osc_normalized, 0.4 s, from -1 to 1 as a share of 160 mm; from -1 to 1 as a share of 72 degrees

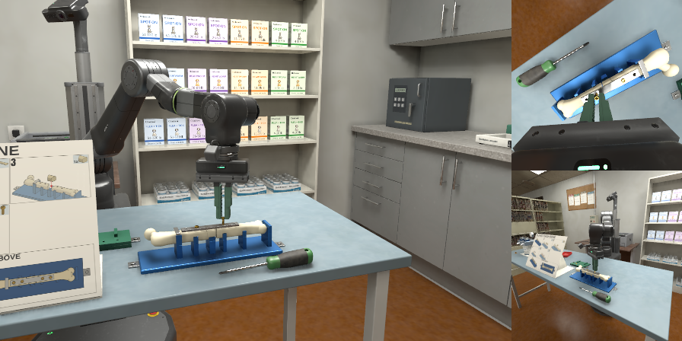R 708 289 945, 5 -2 -100, -44 -90 0, 7. Base. Camera 1522 51 1227, -91 35 -21, 36 93 1

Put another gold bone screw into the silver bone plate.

[-0.001, 0.002, -0.019, 0.000, 0.000, 0.000, 1.00, 0.000, 0.000, 0.000]
